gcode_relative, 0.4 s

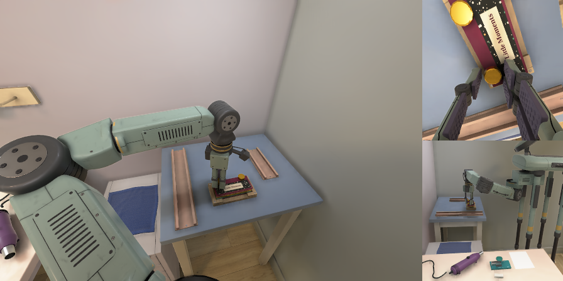R 581 -129 60, 0 0 -100, -91 40 0, 32. Base. Camera 241 -20 499, 78 -18 -60, -23 -97 0

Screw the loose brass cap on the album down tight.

G91 G1 X-0.1 Y0.2 Z0.3 A-0.1 B0.1 C45.4 S31.9
